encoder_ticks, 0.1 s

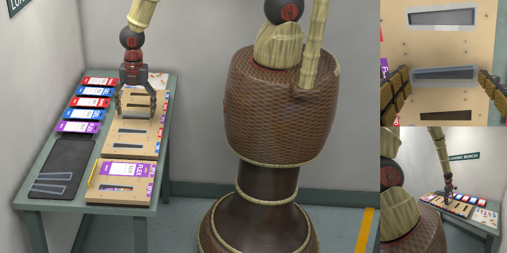R joints -7 20 44 94 0 22 -81, 515 56 56, -1 0 -100, 100 -4 -1, 103. Torso joints 237. Camera 339 1397 871, -1 -84 -54, -100 -1 3
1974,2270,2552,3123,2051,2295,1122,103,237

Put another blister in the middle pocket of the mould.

1977,2273,2554,3121,2051,2292,1118,101,237
